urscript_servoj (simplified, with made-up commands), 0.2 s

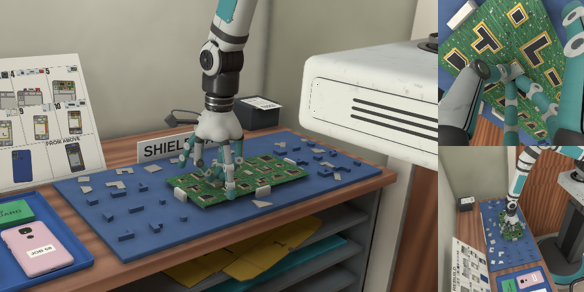R joints 5 55 105 1 20 91, 543 -42 45, 0 0 -100, -13 -99 0, 12, tips 0 -13 146, 89 -29 145, 8 12 146, -8 12 146, -90 -29 146. Torso joints 888. Base. Camera -129 623 474, 66 -66 -36, -69 -72 5
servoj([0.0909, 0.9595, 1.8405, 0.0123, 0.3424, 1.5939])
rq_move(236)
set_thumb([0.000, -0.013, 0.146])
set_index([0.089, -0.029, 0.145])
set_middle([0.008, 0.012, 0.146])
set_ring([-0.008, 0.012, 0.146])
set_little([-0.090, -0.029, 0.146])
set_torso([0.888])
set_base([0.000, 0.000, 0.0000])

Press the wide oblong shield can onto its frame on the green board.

servoj([0.0908, 0.9836, 1.8267, 0.0131, 0.3329, 1.5930])
rq_move(255)
set_thumb([0.000, -0.009, 0.144])
set_middle([0.006, 0.009, 0.144])
set_ring([-0.006, 0.008, 0.144])
set_little([-0.089, -0.029, 0.146])
set_base([0.000, 0.000, -0.0001])
